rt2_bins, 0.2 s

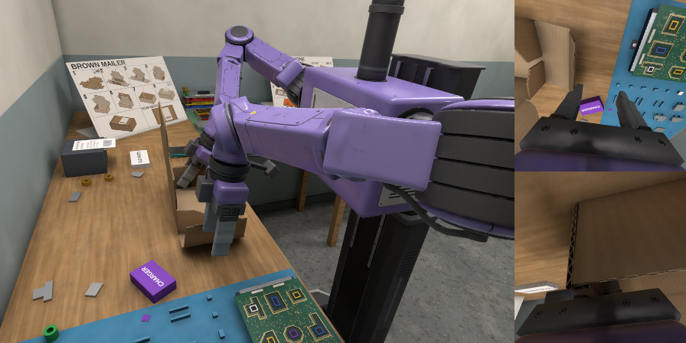R 441 -211 24, 58 1 -82, -3 100 -1, 14. L 416 136 94, 17 5 -98, -5 100 4, 62. Base. Camera 503 573 455, -31 -84 -45, -95 31 6

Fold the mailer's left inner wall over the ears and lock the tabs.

0 128 128 128 128 128 128 225 129 99 141 128 128 128 86 128 128 128
